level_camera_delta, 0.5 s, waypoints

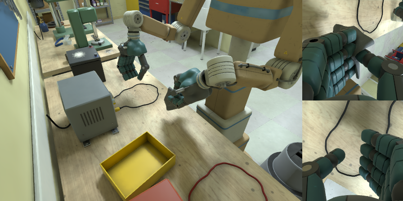R -110 473 809, -5 96 -26, -87 9 49, 30, tips 0 -29 180, 43 26 183, 14 26 183, -14 26 183, -43 26 183. L 96 458 609, -34 72 60, -35 -69 63, 0, tips 0 19 180, 43 -4 184, 14 -4 184, -14 -4 184, -43 -4 184. Camera 1514, -3 63 78, 100 6 0

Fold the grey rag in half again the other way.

R500500500500500500501t500499500i500500500m500500500r500500500l500500500 L503506498t500492497i500503499m500503499r500503499l500503499
